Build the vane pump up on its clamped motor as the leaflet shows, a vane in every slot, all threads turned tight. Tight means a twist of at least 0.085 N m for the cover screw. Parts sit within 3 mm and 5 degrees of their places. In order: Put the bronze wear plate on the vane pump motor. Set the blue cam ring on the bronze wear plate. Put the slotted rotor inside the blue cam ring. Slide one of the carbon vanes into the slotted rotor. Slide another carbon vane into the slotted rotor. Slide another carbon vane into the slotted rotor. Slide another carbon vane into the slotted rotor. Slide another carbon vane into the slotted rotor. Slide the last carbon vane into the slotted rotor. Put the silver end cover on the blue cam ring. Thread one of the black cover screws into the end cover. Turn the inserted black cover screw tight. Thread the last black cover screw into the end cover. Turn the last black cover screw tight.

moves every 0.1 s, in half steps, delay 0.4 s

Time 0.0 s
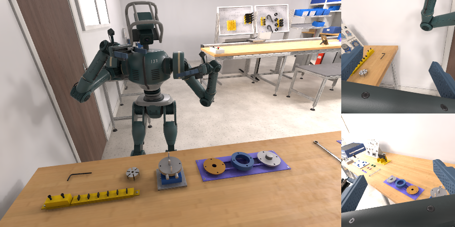C529 R460532456581507441441499419110e368586476 L510566480408507463467533589110e560630534

hold
B504501502
B515502509
B530504518
B543506525
B552508530
B558509534
B559509535
B555509532
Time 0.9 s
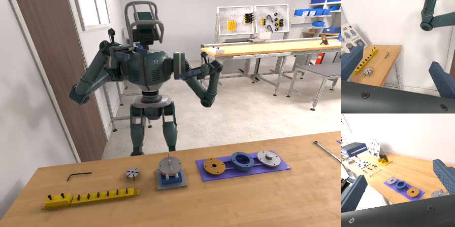C529 R464532448583507444444499417110e371586468 L513566474409507459464533587110e561630530

B547508528
B537506522
B523503514
hold
hold
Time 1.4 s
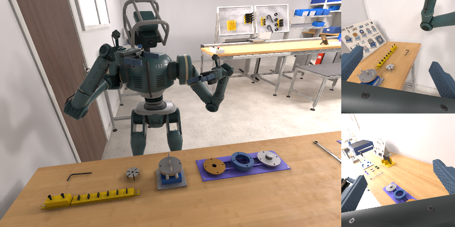C529 R480532419589507455455500411110e385586428 L526566450415507449453533582110e567630513

hold
hold
hold
hold
hold
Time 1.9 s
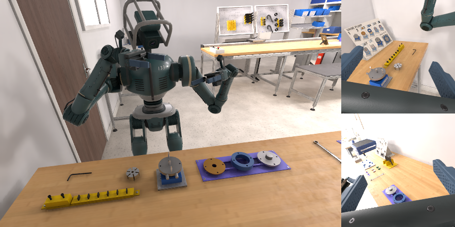C529 R485532412590507458458499409110e392586414 L531566445416507446451533581110e569630507

hold
L501502497500500500496
L503514486506498498500
L506530472510494496500
L512548455517490494500
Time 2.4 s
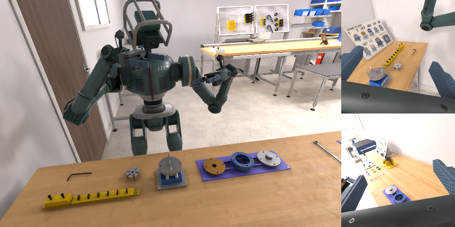C529 R485532412590507458458500409110e392586414 L531566445416507446451533581110e569630507

L514564439521488492500
L516574431525486491500
L518580427527484490500
L518582427527482490500
L518580427525480491500
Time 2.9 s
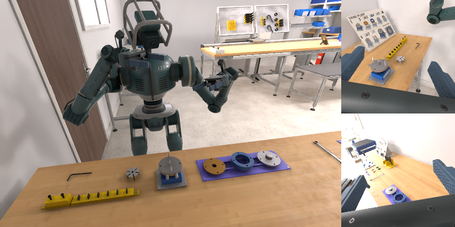C529 R485532412590507458458500409110e392586414 L532574437419516443448527581106e570629509

L518582427524480489500
L517582430524480489500
L517582430523478492500
L516582431523478492500e504500469
L515584434522478491500e498504463
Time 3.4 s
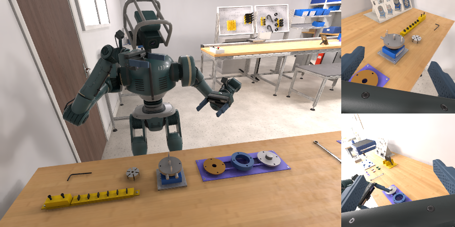C529 R485532412590507458458499409110e392586414 L537596418431536438437513577106e574626509

L516586435521478492500e493506462
L514584444519478493500e490508466
L511578450518480491500e485510469
L507560467513484494500
L504540483508488495500
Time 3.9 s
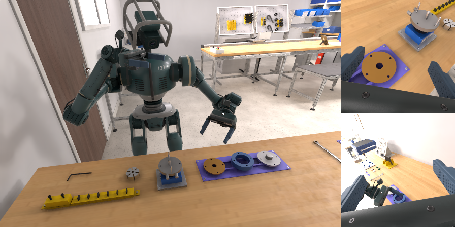C529 R485532412590507458458500409110e392586414 L541619400446555436425503566106e576625502

L501520494
L501506497
hold
hold
hold
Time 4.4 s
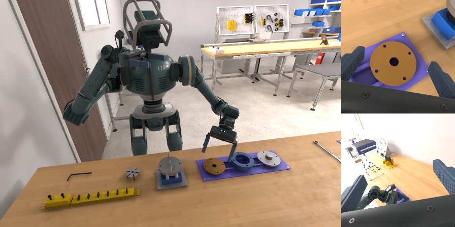C529 R485532412590507458458500409110e392586414 L543635391458565437416500555106e573627495

L495518492
L492536484501498502500
L491542482
L493536485
L496524493
L499510498
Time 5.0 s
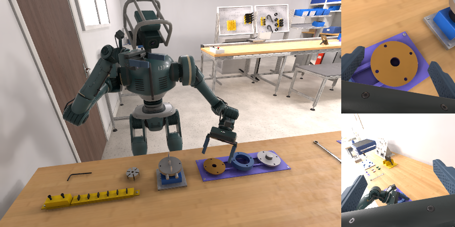C529 R485532412590507458458499409110e392586414 L543637390459566437416500554106e572628495

hold
hold
L500500500500500500460
L500500500500500500460
L500500500500500500460
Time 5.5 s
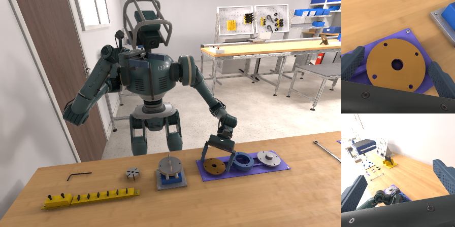C529 R485532412590507458458500409110e392586414 L541645387459566437416500554106e569630494

L500500500500500500460
L500500500500500500490
L500500500500500500490
L500500500500500500490
hold
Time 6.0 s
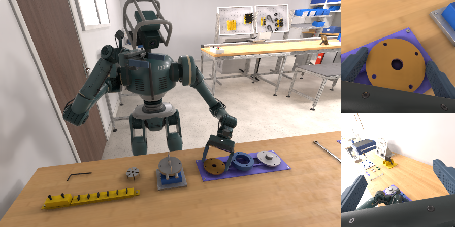C529 R485532412590507458458500409110e392586414 L541645387459566437416500554095e569630494

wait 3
L494480499
L485460498
L466436495
L446424494498500501500e491500456
L430418490e481502444
L421422488e475498435
L420428489498502501500e473494432
L423440490e469496437
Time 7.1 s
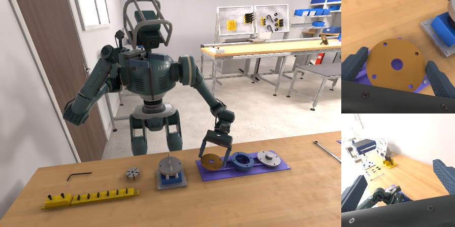C529 R486532412590507458458499409110e392586414 L536635386460566437415500553095e570629491

L441466492
L462486496499500503500
L482498497
hold
L498500501
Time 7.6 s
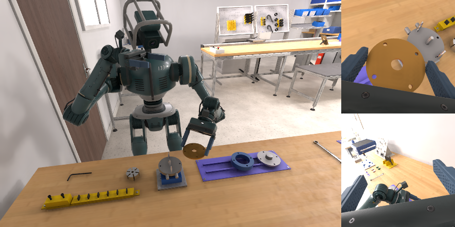C529 R485532412590507458458500409110e392586414 L516617383459565436416500554095e563628474

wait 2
L500498500
L497498499
L485498495
L472500489
L453502482
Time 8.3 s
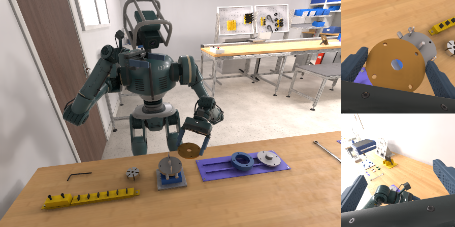C529 R485532412590507458458500409110e392586414 L512617383459565436416499554095e560628471

L439502479499500498500
L434502478
L437500479502500499500
L455504486
L473506491
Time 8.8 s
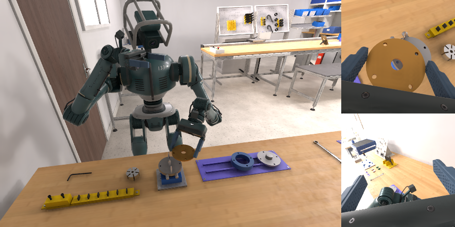C529 R486532412590507458458500409110e392586414 L504618380459565436416499554095e557629467

L489506498
L497500499
L500500500e492504503
Le494504502
hold
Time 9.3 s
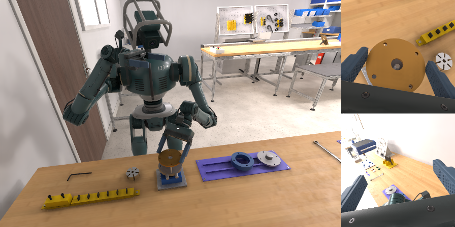C529 R485532412590507458458500409110e392586414 L492619375459566436416500554095e548628460

hold
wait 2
L501502502
L499508503
L499510503
L500508500500498500500
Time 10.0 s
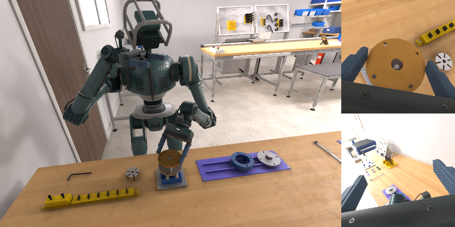C529 R485532412590507458458500409110e392586414 L492619375459566436416500554095e547629460

L500504500
hold
hold
L501506502
L501516502
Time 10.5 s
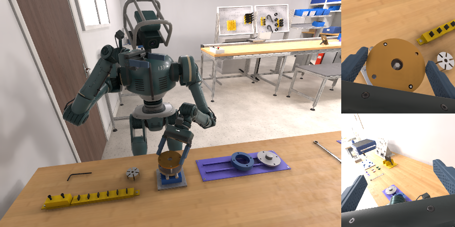C529 R485532412590507458458500409110e392586414 L492621376460566436415500553095e547630462

L500520500
L500520500
L500520500
L500516500
L500510500
L500506500500500500511
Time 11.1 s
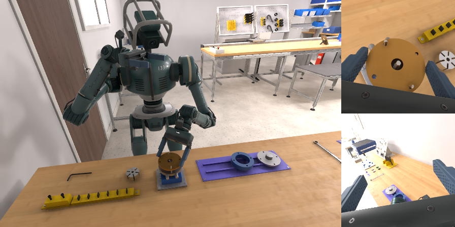C529 R485532412590507458458500409110e392586414 L492624376460566436415500553095e547631463

L500504500
L500504500500500500500
hold
hold
hold
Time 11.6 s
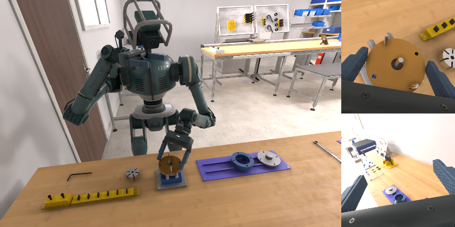C529 R485532412590507458458500409110e392586414 L492628376460566436415500553098e548632465

L501480502
L507458503
L528438506498500501500
L552432512497502502500
L577446517e546486509
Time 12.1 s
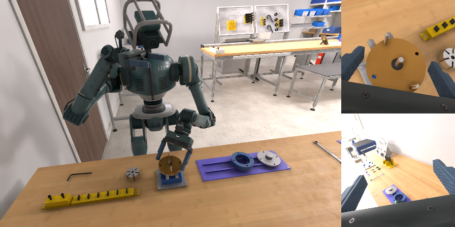C529 R485532412590507458458500409110e392586414 L492628376460566436415500553106e548632466

L594466521497500499500e553490528
L602484523497500502500e559494545
L607494523497500502500e559494555
L607506523497500502500
L604510522
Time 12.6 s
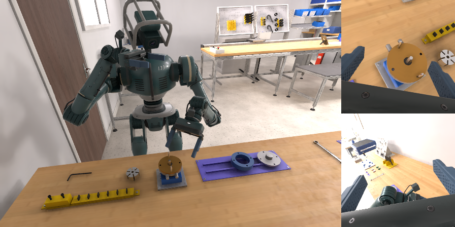C529 R485532412590507458458500409110e392586414 L505614379459564435415500553106e554628463

L605518524498500501500
L604522522496500500500e531496563
L604528522e521498560
L599532522498500501500e517496553
L598536521498500501500e514496548
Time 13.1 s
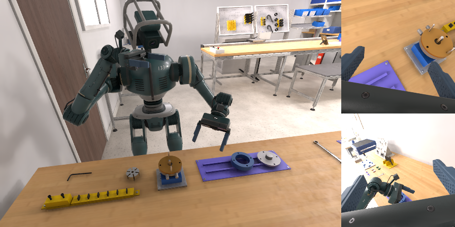C529 R485532412590507458458500409110e392586414 L534613385458561433416500554106e570626478

L598542521498500501500
L588550520497500502500
L576554516
L549548509
L525536506500498500500
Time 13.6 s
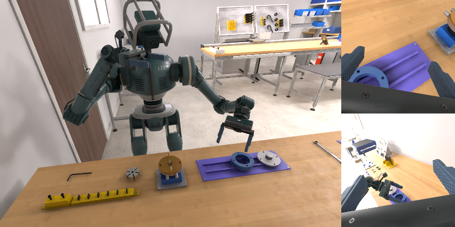C529 R485532412590507458458500409110e392586414 L561622391456559432416500554106e576624494

L508520502
L503508501
hold
hold
hold
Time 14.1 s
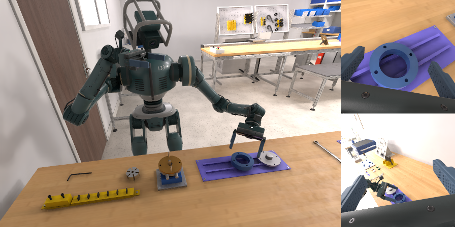C529 R485532412590507458458500409110e392586414 L575634395456557431416500554106e576625500

L495508492
L490518485
L490530485
L491536486
L495532492e484514494
L497524495
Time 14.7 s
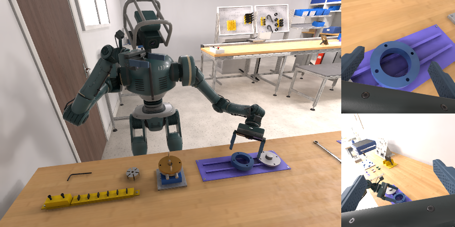C529 R485532412590507458458499409110e392586414 L575635394456557431416500554106e575625500

L499514498
hold
L500504500
L500502500500500500460
L500500500500500500460
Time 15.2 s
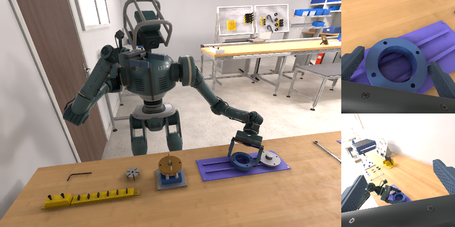C529 R485532412590507458458500409110e392586414 L573642391456557431416500554106e572628498

L500498500500500500460
L500500500500500500460
L500500500500500500490
L500500500500500500490
L500500500500500500490
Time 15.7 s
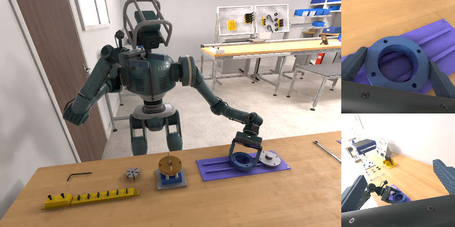C529 R485532412590507458458500409110e392586414 L573643391456558431416500554095e572628498

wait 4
L497482499
L490462499
L468438494
L445430492
L428432487e494502480
L417440484497500502500
L407448483
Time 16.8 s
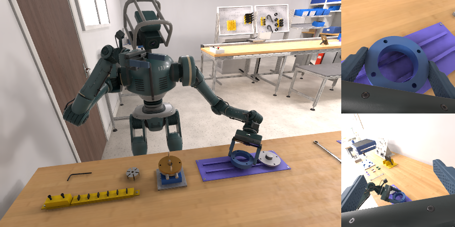C529 R486532412590507458458500409110e392586414 L571639391456558431416500554095e573628498

L405454484
L404458483e477510456
L407464483e469512451
L402466484
L402470484
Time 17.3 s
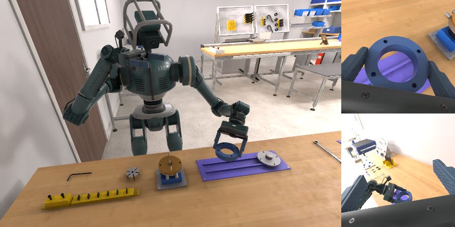C529 R486532412590507458458500409110e392586414 L550624387456557431415500553095e572628492

L401472482
L399476483e449508445
L401482482e442508449
L399488483e441506455
L405498484
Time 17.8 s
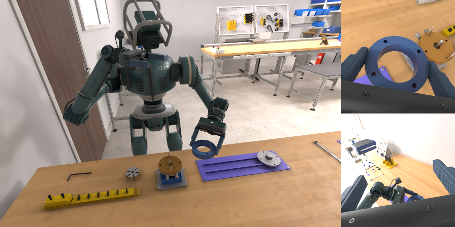C529 R486532412590507458458500409110e392586414 L524616381457557430415500553095e564630479

L419508488
L447518491
L472522497
L490516499499500503500
hold
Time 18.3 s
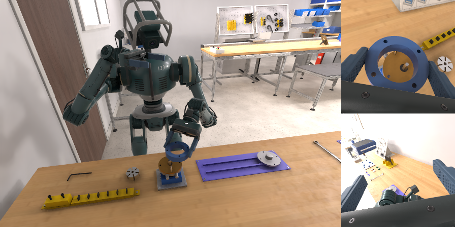C529 R485532412590507458458500409110e392586414 L498614376457557430415501553095e550631466

L501498502
hold
hold
hold
hold
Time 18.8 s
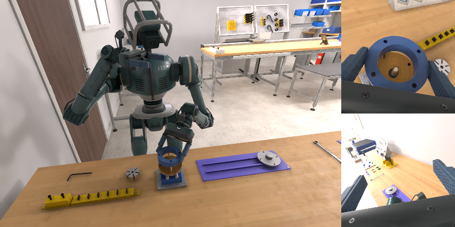C529 R485532412590507458458500409110e392586414 L492618375456556430415500553095e545633466

hold
L501496502
hold
hold
L499500503499500498500
L499506503
L498508501
L500508500500500500500
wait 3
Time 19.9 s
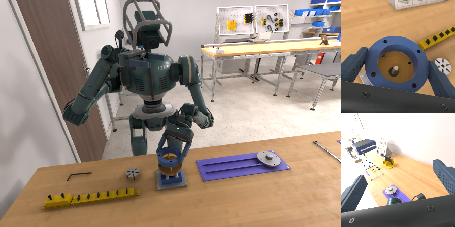C529 R485532412590507458458500409110e392586414 L492619376457557430415501553095e545633466

L499508503
L499520503
L501524502
L498520501
L498512501
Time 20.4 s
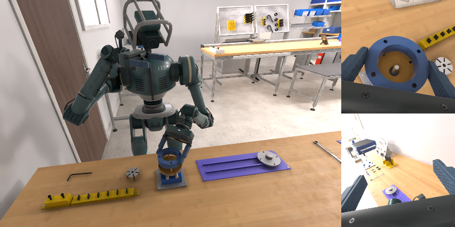C529 R485532412590507458458500409110e392586414 L492620375457557430415501553095e545633467

L500508500500500500511
hold
hold
hold
hold
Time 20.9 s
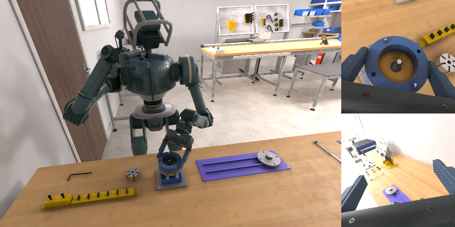C529 R486532412590507458458500409110e392586414 L492626376457557430415501553095e545635470

hold
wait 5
R492518495499498503460 L500480500
R485538488502496506460 L506460501
R474562481502494511462 L530448507e514488484
R469580477504490514500 L562452513e533488496
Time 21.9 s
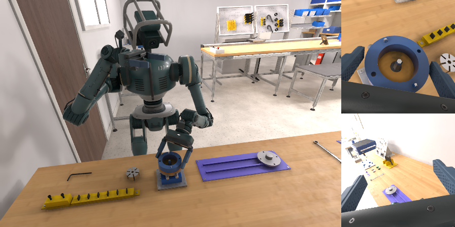C529 R485532412590507458458500409110e392586414 L492626376457557430415501553106e545635470

R465592475503488517500 L589464517500498500500e552488515
R463596471503488517500 L603480520500498500460e563488531
R463598471503490517500 L609492523500498500460e564488545
R463600471505490518500 L611498522500498500460e560488550
R463600471505488518500 L611504522500498500460e555486553
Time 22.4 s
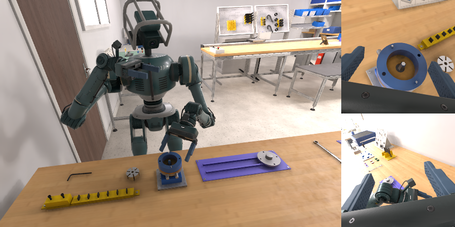C529 R481544408591514462462498407079e383594420 L498616377457557430415501553106e549632468

R463598471503488517500 L610508520500498500460e549486552
R463598471503488517500 L610508520500498500464e544486550
R463600471505488518500 L610510520500498500500e537484547
R464598473503488517500 L610514520502496499500e532484546
R464598473503488517500 L611516522e526486541
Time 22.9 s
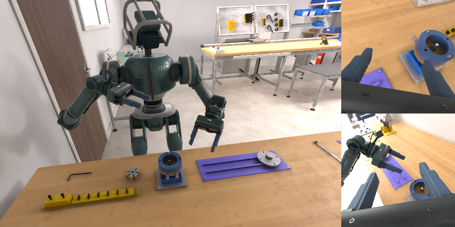C529 R471571400591530473473496404068e367604434 L528614383458557429414500551078e565629479

R462602474505488518500 L611518522
R464600473503488517500 L610520520500498500500
R465600475505488516500 L608520521
R466600476505488516500 L608522521499496498500
R469594477503488517500 L607526520e513488509
